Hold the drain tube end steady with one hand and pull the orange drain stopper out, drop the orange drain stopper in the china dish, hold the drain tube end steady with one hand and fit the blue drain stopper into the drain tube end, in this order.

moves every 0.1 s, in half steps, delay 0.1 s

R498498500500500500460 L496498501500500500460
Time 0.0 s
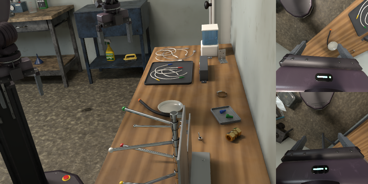C527 R395603454500600500583500556110e312579475 L471585518500600500583500556110e450483581

R511486503493490489460 L501494506498502499460
R535468509483472473460 L512486515493504496460
R549456514474460463460 L516480523490504494500
R552450516470460462460 L515478525488506493460
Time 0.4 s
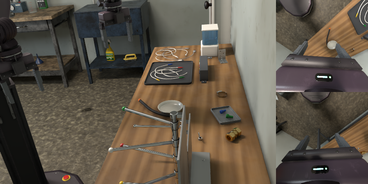C527 R401598455513599492574495567083e311579474 L473583519502600497584500554091e448479582

R552448516466460465460 L516478523488506493460
R555448513462462466468 L518480520488506495460
R555448513460464467500 L520482520490506494469
R553446513459464469500 L520480520490504494500
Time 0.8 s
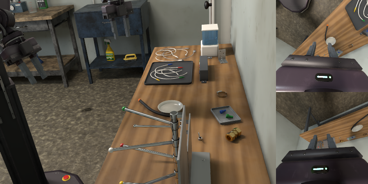C527 R413587459543587475550500586030e308578462 L477579524506599488587501550033e440471586

R551446514456466472500 L518480520490504494500
R548448517456470474500 L516480523490506492500
R545450515457476476500 L514482521490506492500
R543452514457478478500 L513482519490504494500
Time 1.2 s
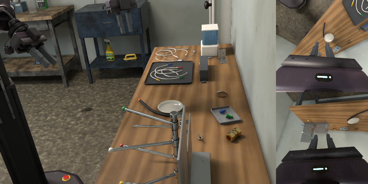C527 R424576462566565462530523593030e314563435 L482575529510597480589501546024e433466590

R538456513460480481500 L513484517493504496500
R520472507474490488500 L507490513
L501496506498500499500
hold
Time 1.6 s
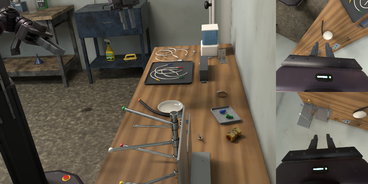C527 R431569464577547456524542587030e329538420 L485573532512596476590500545024e428465592

hold
L494496500
hold
hold
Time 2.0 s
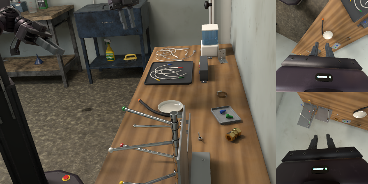C527 R431569463577547456525541588030e329537420 L484573532512596475589500545024e428465592

R497498503
hold
hold
hold
R496500499 L498500500
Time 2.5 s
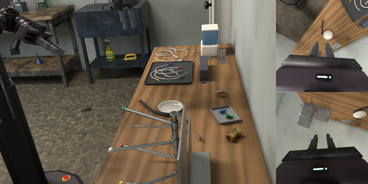C527 R431569464577547456524541588030e329537420 L484573532512596475589500545024e428465592

R496506499e500508500 L498506500e505508497
R498514500e500518500 L496514501e503516497
R498522500e500528502 L496522501e503526497
R496530501e500536502 L496528501e504534499
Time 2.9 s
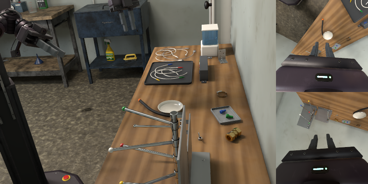C527 R431571464577547456524541588030e329539420 L485575532512596475589500545024e428466592

R496536501e500540500 L496536501e506540499
R496544501e502538500 L496544501e508544498
R496548501e504536499 L498548500e510546498
R498544500e502540500 L498544500e508546498
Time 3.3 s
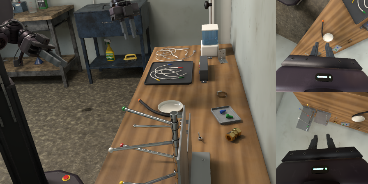C527 R431580464577547456525541588030e329546420 L484585532512596475589501545024e428474592

R498538500e500544502 L496538501e504542499
R496536501e499544502 L496536501e504540499
R494538501e500540500 L496536501e506542499
R496538501e500540500 L496536501e504542499
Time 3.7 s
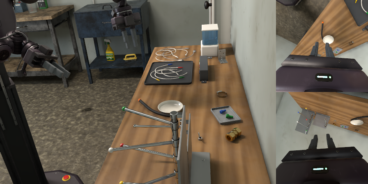C527 R431590464577547456524541588030e329555420 L485594532512596475589500545024e429483592

R498538500e500542502 L498538500e504542499
R498536500e500544502 L498536500e503542497
R498538500e500542500 L498538500e504542499
R496538501e500542500 L496538501e504542499
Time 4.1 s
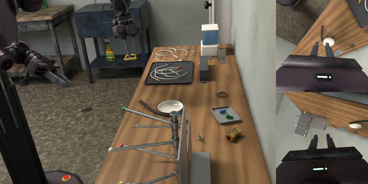C527 R431598464577547456525541588030e329563419 L485603532512596475589500545024e429492592

R496538501e499544502 L496536501e504542499
R496536501e500542502 L496534501e504540499
R498536500e500540500 L496536501e503540497
R498538500e500540500 L498540500e505542497
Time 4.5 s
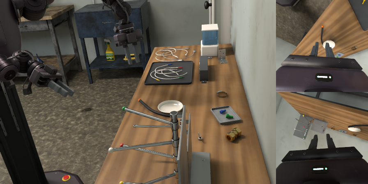C527 R431607464577547456524541588030e329572420 L484611532512596475589500545024e429501592

R498538500e500542500 L498538500e504542499
R496538501e498542500 L498536500e502542500
R496538501e500542500 L496538501e504542499
R496538501e500542500 L496536501e504542499
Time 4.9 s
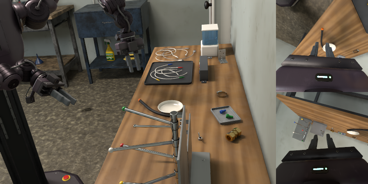C527 R431616464577547456524541588030e330581419 L485620532512596475589500545024e429509592

R498538500e500542502 L496538501e504542499
R498536500e499544502 L498534500e504540499
R498536500e500540500 L498536500e504540499
R496536501e500540500 L498536500e504540499
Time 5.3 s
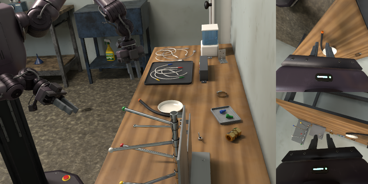C527 R431625464577547456524541588030e329590420 L485629532512596475589500545024e429518592

R498538500e500540500 L496538501e504542499
R496540501e500542500 L496536501e504542499
R498536500e500542500 L498536500e503540497
R498536500e498544500 L498536500e503542497
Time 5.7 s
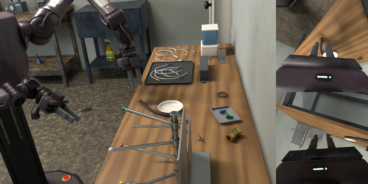C527 R431633464577547456524541588030e330598420 L484637532512596475589500545024e429527592

R498538500e498544500 L498538500e504542499
R496536501e498542500 L498534500e502540500
R496528501e496544501 L496528501e498538499
R498518500e496540501 L496518501e498530499
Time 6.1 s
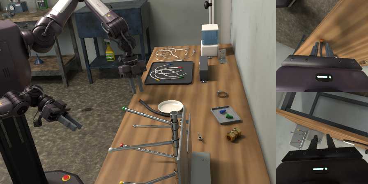C527 R431641464577547456524541588030e329607420 L485645532512596475589500545024e429535592

R498512500e499524502 L498510500e502518500
hold
hold
hold
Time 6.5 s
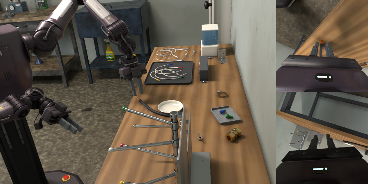C527 R431643464577547456524541588030e329613420 L485647532512596475589500545024e428539592

L498504499
L500520492
L501536487501500498500
L501538489
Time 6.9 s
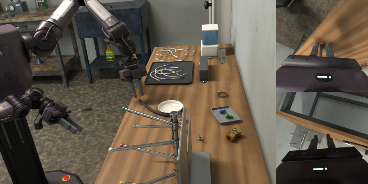C527 R431644464577547456524541588030e329612420 L485651530512596475589500545024e430540592

L500528494
L500512498500500500500
L498500499
hold
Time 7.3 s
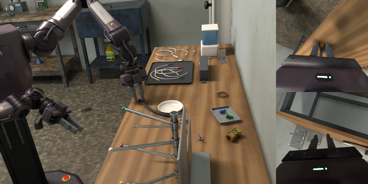C527 R431644464577547456524541588030e329612420 L485654530513596476589499545024e433543591

L498500500
hold
hold
L498498500500500500476
L498498500
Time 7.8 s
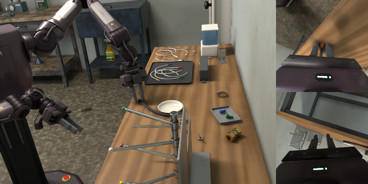C527 R431644464577547456524541588030e329612420 L485655529512596476590500545024e433543591

hold
hold
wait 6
L496496501
hold
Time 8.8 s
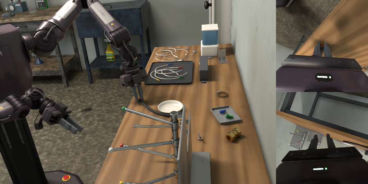C527 R431644464577547456524541588030e329612420 L485655529512596476590500545013e433543591

hold
R501496504496496501500 L496498501500502498500
R521480519482478501500 L496494501500508498500
R544462534465458501500 L498486500500516500500
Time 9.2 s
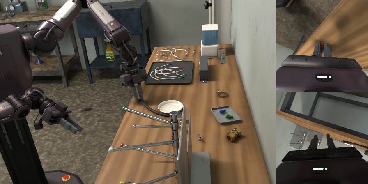C527 R431643464577547457523542587030e329612420 L485654529513596476590499544013e433543591

R552454542457452501500 L500476500500520500500
R552454542454452497500 L498466499500520500500
R550454543451454494500 L494450491503522503500
R548454543449456493500 L491438482506526509500
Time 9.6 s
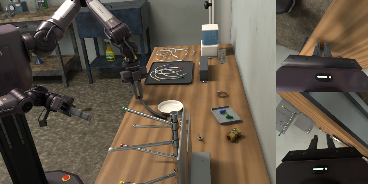C527 R442635472589536472496568574030e337598419 L485650529509596474595499532013e431541591

R549454545448456491500 L493434471507528511500
R550452543449458488500 L492438463505530511500
R550452543448462484500e543400555 L492448454505530511500
R543456540450466482500e537424556 L492458444505528511500e536486445
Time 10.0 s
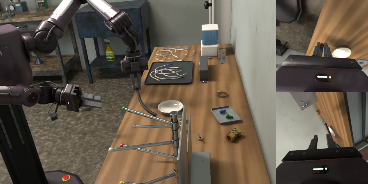C527 R454625482597522492483591538030e347574424 L484636523497597478599505511013e433537586

R525472527468480488500 L492466438503528512500e537486437
R510490508 L494468436501530512500e536486433
R521500501e508526500 L493470434501530510500e531486428
R542504502e512552499 L494470436499528511500e526486423
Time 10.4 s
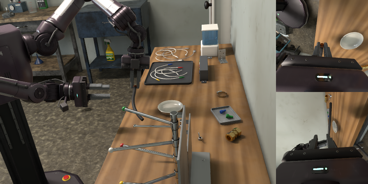C527 R461619488599513503487598512030e353563432 L483628510484597483598514489013e440533573

R550506504e516564504 L494470436499528513500
R549504504e514560505 L495472441499526513500
R527502501e507542504 L495484464498516507500
R506500500 L495494489
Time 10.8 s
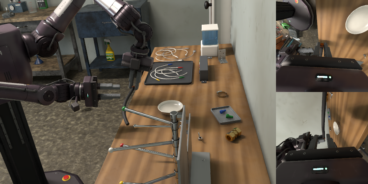C527 R472620488599513503487598512030e355575433 L482622496472595488592523469013e444529556

hold
hold
L496498501
hold
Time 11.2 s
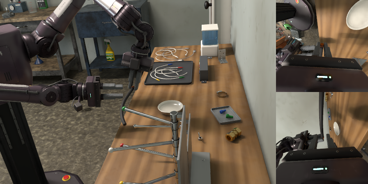C527 R473620488599513503487598512030e355577433 L482622495471595487591523466013e444529555

hold
R498498499
hold
R496498499
hold
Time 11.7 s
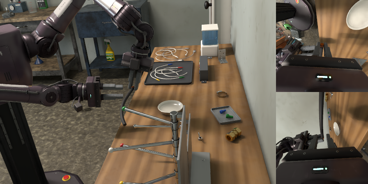C527 R473621488599513503487598512030e355577433 L482622495471595487591523466013e444529555

hold
R521502503502498500500e510524508
R543504506502496500500e517542518
R542506504e516540521
R532502502e511532518
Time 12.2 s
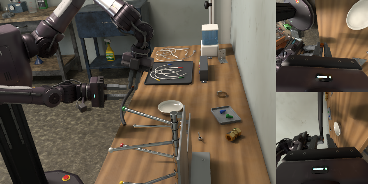C527 R478621488599513505487598513030e357581434 L482622495471595487591523466013e444529555

R515500502
hold
hold
R496498499500498498470
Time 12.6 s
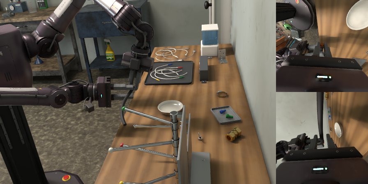C527 R483622488599513505487598513030e358585437 L482622495471595487591523466013e444529555

L498498500
R498498500500500500500
hold
hold
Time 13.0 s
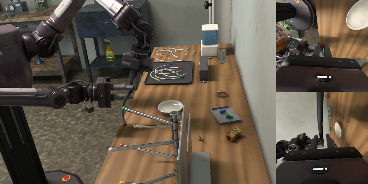C527 R483622488599512506487598513020e358585436 L482622494471595487591523466013e444529555

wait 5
R497498503
hold
hold
L500496508
L502496514
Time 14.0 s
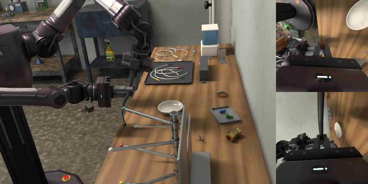C527 R483622488599512505487598513011e358585437 L482622495471595488591523466013e444529555

L505496519
L508496523
L511496526
L511496528
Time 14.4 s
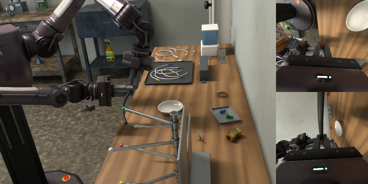C527 R483621491599512507487598513011e359585437 L482622497470594486591524466013e443529557

hold
hold
hold
hold
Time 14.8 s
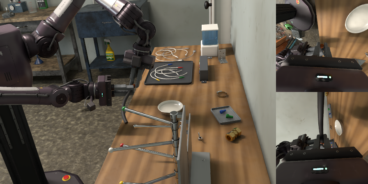C527 R483622491599512507487598513011e359585438 L483621499470594486591524465013e443529558

L501500498
L496500483503500497514
L494498485503500497506
L495498495
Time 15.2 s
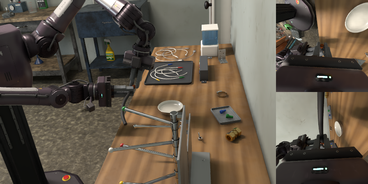C527 R483622489599512506487598513011e358585437 L483622497471595487591524466013e443529556

hold
L496498501500500500500
hold
hold
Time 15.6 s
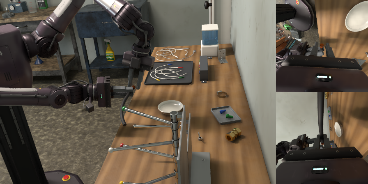C527 R482622489599512506487598513011e358585437 L483622497471595488591523466019e443529556

hold
hold
L495500495
L491502488
